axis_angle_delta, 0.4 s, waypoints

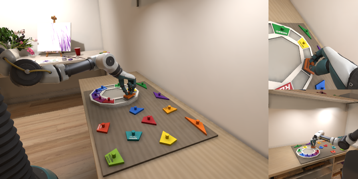R 586 -486 60, 2 -12 -99, 96 -26 5, 5, tips 15 37 124, 24 57 126, 7 57 125, -10 40 64, -22 39 58. Base. Camera -28 -959 407, 75 53 -39, 56 -83 -3

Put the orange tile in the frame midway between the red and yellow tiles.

position: -0.2 0.0 -0.8; rotation: 0.22 -0.06 -0.97 3.1; gripper: 0.0; thumb: 0.0 0.3 -0.1; index: 0.0 -0.2 -0.1; middle: 0.0 -0.1 -0.1; ring: 0.0 0.0 0.0; little: 0.1 0.0 0.0
base: 0.0 -0.1 0.0
